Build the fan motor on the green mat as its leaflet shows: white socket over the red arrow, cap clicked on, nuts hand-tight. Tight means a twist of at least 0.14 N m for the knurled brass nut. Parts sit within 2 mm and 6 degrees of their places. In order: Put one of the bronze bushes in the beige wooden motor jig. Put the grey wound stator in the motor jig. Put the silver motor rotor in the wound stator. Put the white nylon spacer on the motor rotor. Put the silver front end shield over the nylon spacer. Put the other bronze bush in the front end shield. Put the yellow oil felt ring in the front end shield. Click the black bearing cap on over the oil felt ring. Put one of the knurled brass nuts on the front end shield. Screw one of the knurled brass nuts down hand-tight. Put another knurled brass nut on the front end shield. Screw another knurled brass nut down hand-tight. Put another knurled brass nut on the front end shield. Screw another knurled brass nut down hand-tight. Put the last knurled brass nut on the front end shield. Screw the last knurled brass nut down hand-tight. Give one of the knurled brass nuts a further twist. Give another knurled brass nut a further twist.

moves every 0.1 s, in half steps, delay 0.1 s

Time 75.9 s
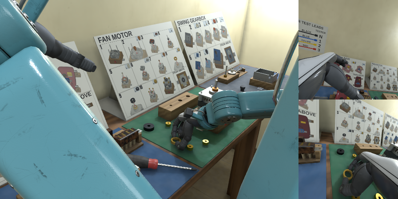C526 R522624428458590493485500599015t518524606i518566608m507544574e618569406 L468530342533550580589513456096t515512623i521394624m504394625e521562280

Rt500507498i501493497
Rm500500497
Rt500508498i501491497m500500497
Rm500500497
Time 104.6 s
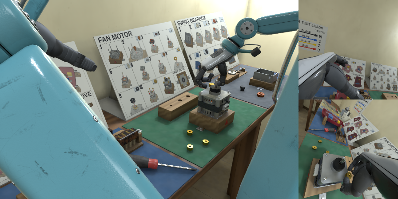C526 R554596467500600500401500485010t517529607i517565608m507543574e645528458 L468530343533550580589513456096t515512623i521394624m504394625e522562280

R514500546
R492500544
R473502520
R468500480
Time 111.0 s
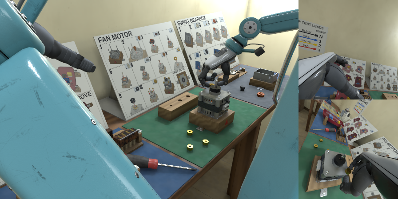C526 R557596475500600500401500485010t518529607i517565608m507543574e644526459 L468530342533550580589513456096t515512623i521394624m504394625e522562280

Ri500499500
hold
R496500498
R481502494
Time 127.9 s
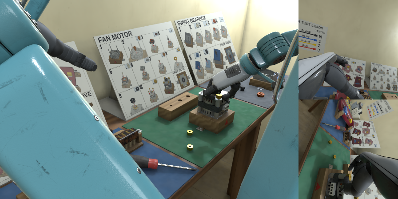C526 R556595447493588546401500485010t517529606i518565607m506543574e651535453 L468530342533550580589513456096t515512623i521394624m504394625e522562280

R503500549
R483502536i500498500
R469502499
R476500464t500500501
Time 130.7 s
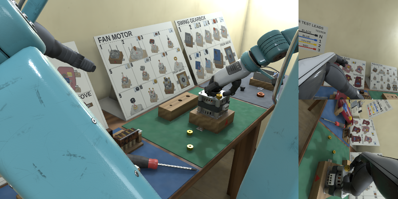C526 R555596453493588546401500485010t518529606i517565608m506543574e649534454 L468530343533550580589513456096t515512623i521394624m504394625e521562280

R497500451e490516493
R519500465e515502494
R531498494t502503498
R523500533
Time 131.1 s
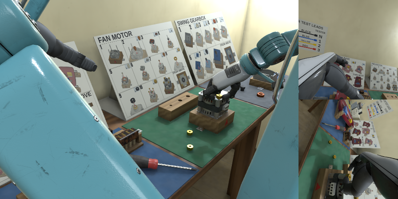C526 R556595446493588546401500485011t517528607i517565608m506543574e651534453 L468530342533550580589513456096t515512623i521394624m504394625e522562280

R505500550t500501500
R501502544
R501500519i500497499
hold
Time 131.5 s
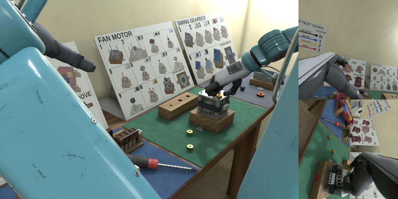C526 R558596454493588546401500485010t517530606i517565608m506543574e652531454 L468530343533550580589513456096t515512623i521394624m504394625e522562280

hold
R481502492
R467504482
R474502463
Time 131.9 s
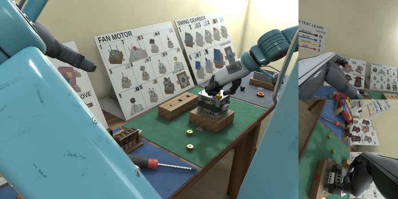C526 R554596452493589546401500485009t517529606i518565608m506543574e649534454 L468530343533550580589513456096t515512623i521394624m504394625e522562280

R496500452
R519500465
R532498492t503503498
R523500533
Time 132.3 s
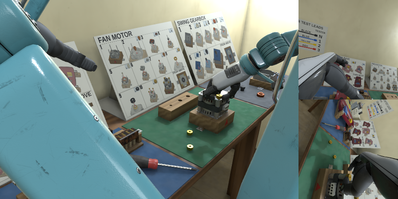C526 R557596447493588546401500485010t517529607i518565608m506543574e651535453 L468530342533550580589513456096t515512623i521394624m504394625e522562280

R502500551
R482502538
R469502499
R476500464
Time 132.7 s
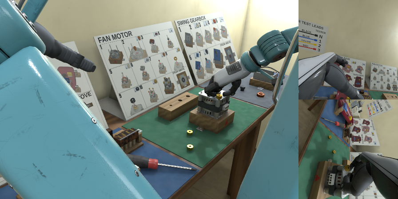C526 R555596453493588546401500485010t518529606i517565608m506543574e649534454 L468530343533550580589513456096t515512623i521394624m504394625e522562280

R497498451
R519498465e514500496
R531498494e526482503
R523500533
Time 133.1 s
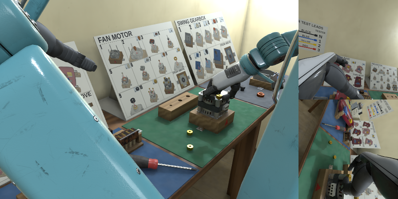C526 R556596446493588546401500485010t518529606i518565608m506543574e651534453 L468530342533550580589513456096t515512623i521394624m504394625e522562280

R503502549
R482502538
R468502501
R476498464
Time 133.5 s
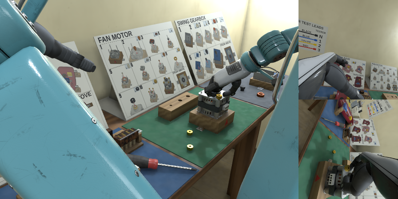C526 R555596453493589546401500485010t518529606i517565608m506543574e648534454 L468530343533550580589513456096t515512623i521394624m504394625e522562280

R497498451
R521500466
R531498494
R523500533
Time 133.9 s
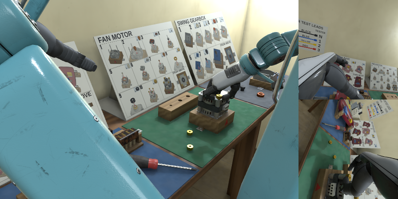C526 R556596447493588546401500485010t518529606i518565608m506543574e651535453 L468530342533550580589513456096t515512623i521394624m504394625e522562280

R503500549
R482502538
R468502501
R476500464
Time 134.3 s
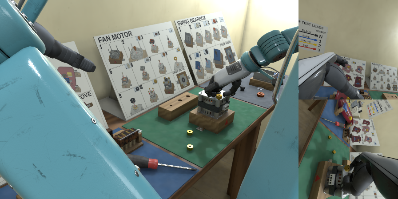C526 R555596453493588546401500485010t518529606i517565608m506543574e649534454 L468530343533550580589513456096t515512623i521394624m504394625e522562280

R497498451
R519498465
R530498496
R523500533
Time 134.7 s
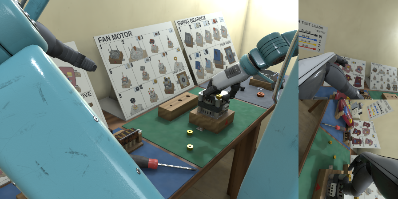C526 R557596447493588546401500485010t518529606i518565608m506543574e651535453 L468530342533550580589513456096t515512623i521394624m504394625e522562280

R503500549
R482502538e483492511
R468502501e468510505
R476498464e475522496
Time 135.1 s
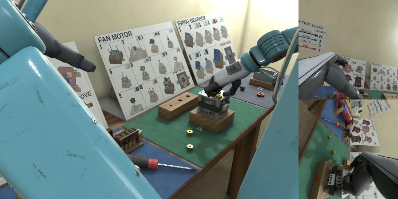C526 R554596453493588546401500485010t518529606i517565608m506543574e648534454 L468530343533550580589513456096t515512623i521394624m504394625e522562280

R498500449e492520489
R522500464
R531498494
R522500535
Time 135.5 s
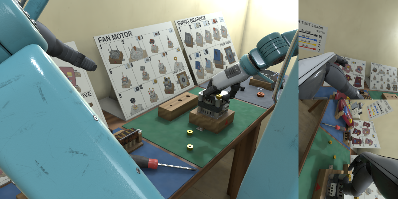C526 R557596447493588546401500485010t518529606i518565608m506543574e651534453 L468530342533550580589513456096t515512623i521394624m504394625e522562280

R502500551
R482502538
R469502499
R476498464
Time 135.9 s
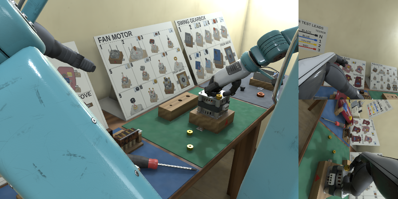C526 R554596452493589546401500485010t518529606i517565608m506543574e649534454 L468530343533550580589513456096t515512623i521394624m504394625e522562280

R497498451
R519500465
R531498494
R523500533
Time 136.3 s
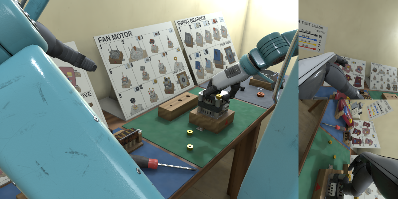C526 R557596447493588546401500485010t518529606i518565608m506543574e651535453 L468530342533550580589513456096t515512623i521394624m504394625e522562280

R506500551
R502502547
hold
Ri500499500
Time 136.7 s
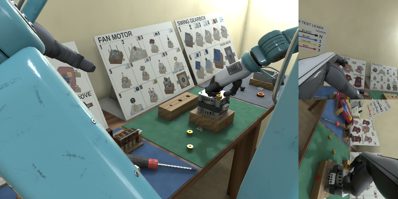C526 R558596454493588546401500485010t518529606i517565608m506543574e652532454 L468530343533550580589513456096t515512623i521394624m504394625e522562280

R498498499
R496500500
R481500494
R467502482
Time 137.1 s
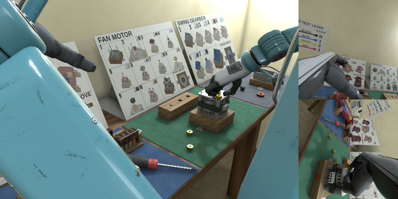C526 R557596454493588546401500485009t518530606i517565608m506543574e651533454 L468530342533550580589513456096t515512623i521394624m504394625e522562280

R475502462
R497500451e490518493
R520498463e513500498
R530498491
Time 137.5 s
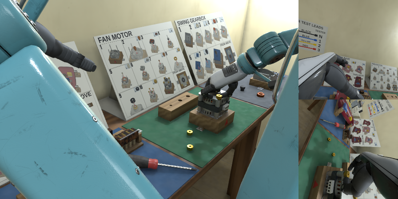C526 R556596447493588546401500485011t517528607i517565608m506543574e649535453 L468530343533550580589513456096t515512623i521394624m504394625e522562280

R521500532
R502500551
R483502536
R469502499
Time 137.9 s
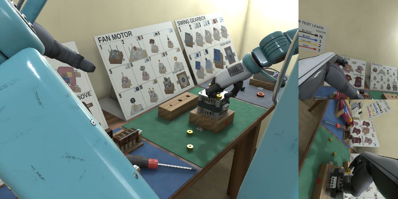C526 R556596453493588546401500485010t518529606i517565608m506543574e650532454 L468530343533550580589513456096t515512623i521394624m504394625e521562280

R474500463
R497500451
R520498463
R530498491
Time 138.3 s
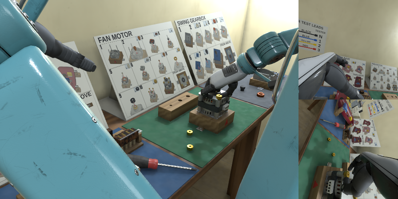C526 R555596447493589546401500485011t516528608i517565608m506543574e649536453 L468530343533550580589513456096t515512623i521394624m504394625e521562280

R521500532
R503502549
R482502538
R468500501
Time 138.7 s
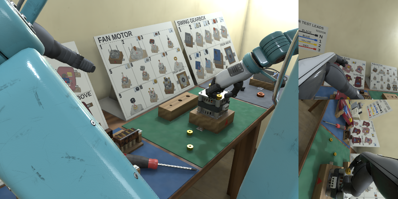C526 R556596453493588546401500485010t518529606i517565608m506543574e650533454 L468530343533550580589513456096t515512623i521394624m504394625e521562280

R476500464
R497500451
R519498465
R530498491
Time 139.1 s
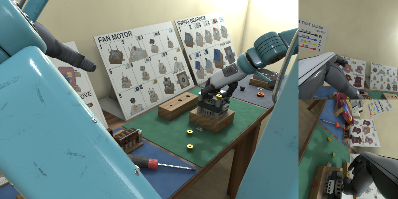C526 R556596447493589546401500485011t517528607i517565608m506543574e649536453 L468530343533550580589513456096t515512623i521394624m504394625e521562280

R521500532
R503502549e505476512
R482502538e483492511
R468500501e469512503
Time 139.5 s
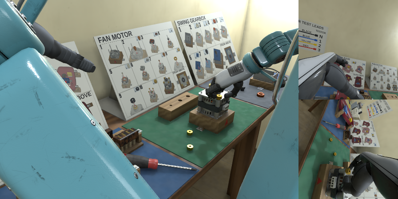C526 R556596453493588546401500485010t518529606i517565608m506543574e650532454 L468530343533550580589513456096t515512623i521394624m504394625e522562280

R476500464e476522494
R497500451e492520489
R520500463e515504492
R530498491
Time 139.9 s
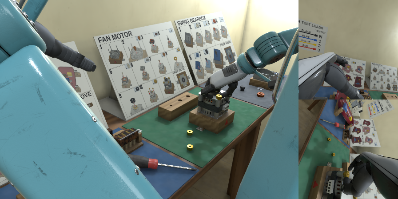C526 R555596447493589546401500485011t516528608i517565608m506543574e649535453 L468530343533550580589513456096t515512623i521394624m504394625e522562280

R521500532
R503500549
R482500538
R468502501
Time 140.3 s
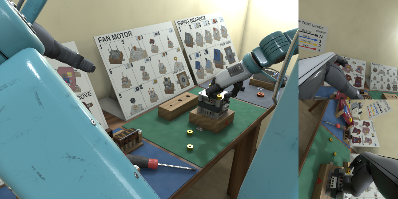C526 R557596453493588546401501485010t518529606i517565608m506543574e650532454 L468530342533550580589513456096t515512623i521394624m504394625e522562280

R476500464
R497500451
R519498465
R531498494
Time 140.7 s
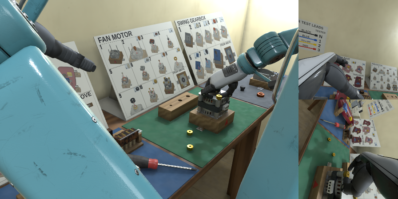C526 R555596447493588546401500485011t516528608i518564608m506543574e649536453 L468530343533550580589513456096t515512623i521394624m504394625e522562280

R521500532
R503502549
R483502536
R468500501
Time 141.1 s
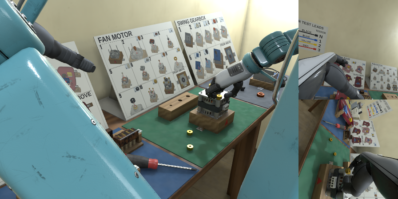C526 R557596453493588546401501485010t518529606i517565608m506543574e650533454 L468530342533550580589513456096t515512623i521394624m504394625e522562280

R476500464
R497500451
R520498463
R529498488
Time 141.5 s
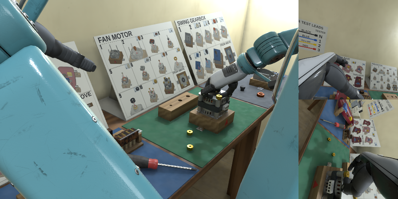C526 R556596447493589546401500485011t517528607i517565608m506543574e649536453 L468530343533550580589513456096t515512623i521394624m504394625e522562280

R521500532e522474510
R506502551e509474514
R503502545
hold
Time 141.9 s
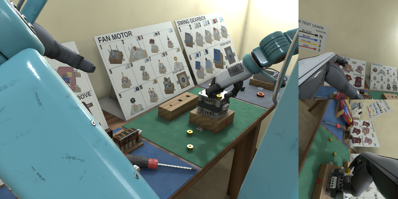C526 R558596453493588546401500485010t518529606i517565608m506543574e652531454 L467530342533550580589513456096t515512623i521394624m504394625e522562280

hold
hold
R479500493
R464500483
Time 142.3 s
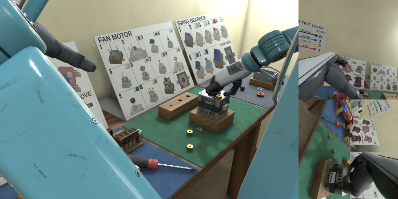C526 R557596453493588546401500485010t518529606i517565608m506543574e650532455 L468530342533550580589513456096t515512623i521394624m504394625e522562280

R474500463
R499500452
R521500461
R531498489
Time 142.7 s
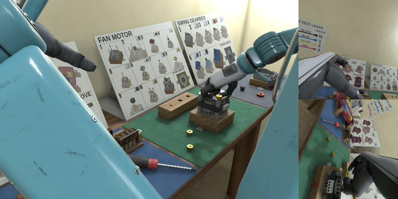C526 R556596447493589546401500485010t517529607i517565608m506543574e649535453 L468530343533550580589513456096t515512623i521394624m504394625e522562280

R521500532
R502500551
R483502536
R469502499
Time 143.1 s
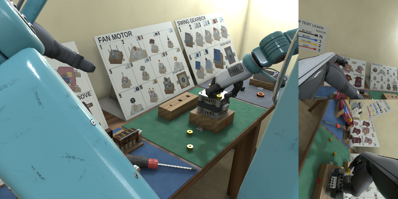C526 R557596453493588546401501485010t518529606i517565608m506543574e650533454 L468530342533550580589513456096t515512623i521394624m504394625e521562280

R474500463
R497498451
R520498463
R532498492
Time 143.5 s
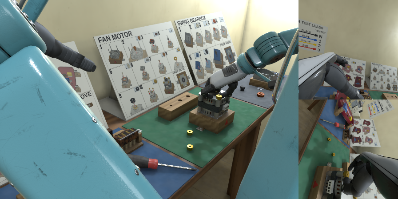C526 R555596447493589546401500485011t516528608i518564608m506543574e649536453 L468530343533550580589513456096t515512623i521394624m504394625e522562280

R521500532
R505502550e509474514
R502502547
R503500520
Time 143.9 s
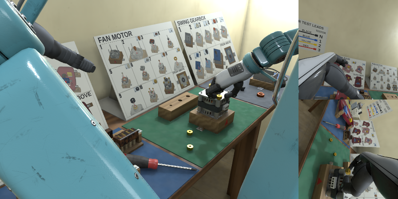C526 R558596453493588546401500485010t518529606i517566608m506543574e652531455 L467530342533550580589513456096t515512623i521394624m504394625e521562280

R501498503
hold
hold
hold
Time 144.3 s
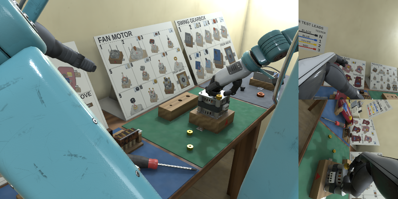C526 R558596454493588546401500485010t518529606i517565608m506543574e652531455 L468530342533550580589513456096t515512623i521394624m504394625e522562280

R496480495496498500500t499496500i499503499
R488462484489496499500
R469472461481494497500i500503500
R450496437475492496500
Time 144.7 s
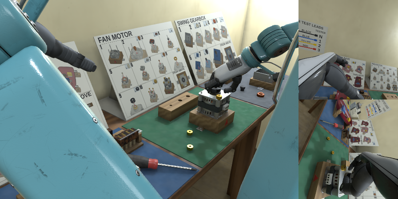C526 R556591452493591541401500483014t517526606i517567607m506543574e649530456 L468530342533550580589513456096t515512623i521394624m504394625e522562280

R441524425473490495500
R441542425473490495500
R442552426473490495500
R445554429474490493500e429532484
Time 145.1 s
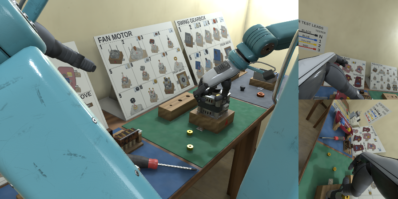C526 R544597435495597523403500476015t517525606i517568608m506543574e635538454 L468530342533550580589513456096t515512623i521394624m504394625e521562280

R449552438476492494500e434526483
R457550449480492496500e444522481
R470548459484494496500
R479542472486496497500
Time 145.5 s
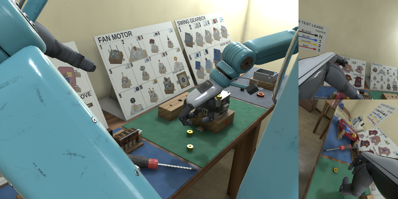C526 R533610421499600505405500470015t517525606i517568608m506543574e622543450 L468530342533550580589513456096t515512623i521394624m504394625e522562280

R488534484490496497500
R494524494
R497514496
hold
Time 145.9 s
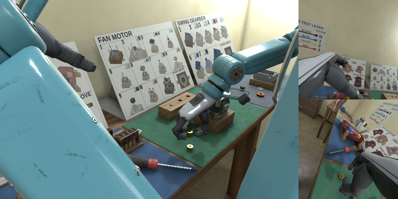C526 R532615419500600501405501468015t517525606i517568608m506543574e619545448 L468530342533550580589513456096t515512623i521394624m504394625e522562280

hold
hold
hold
R502516501498500499500
R500530500
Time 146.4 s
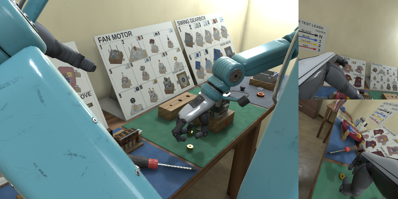C526 R532618419501600500405501468015t517525606i517568608m506543574e619545448 L468530342533550580589513456096t515512623i521394624m504394625e522562280

R500534500
R500528500
R500522500
R500516500
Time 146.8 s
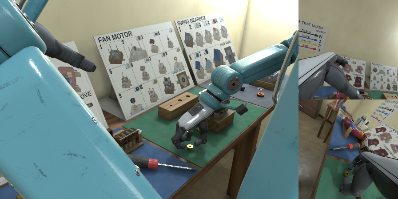C526 R532623419501600500405501468015t517525606i517568608m506543574e618547446 L468530342533550580589513456096t515512623i521394624m504394625e522562280

hold
hold
R500502500
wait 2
R500500500t501503500i500497500
Rt501505500i500495500
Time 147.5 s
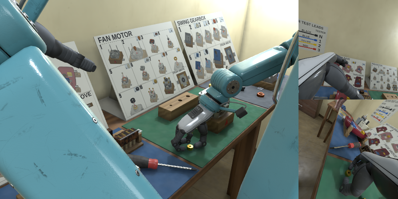C526 R532624419501600500405500468013t517527606i517567608m506543574e617547446 L468530342533550580589513456096t515512623i521394624m504394625e522562280

hold
Ri500495500
Rt500502500i501495500
Ri501495500
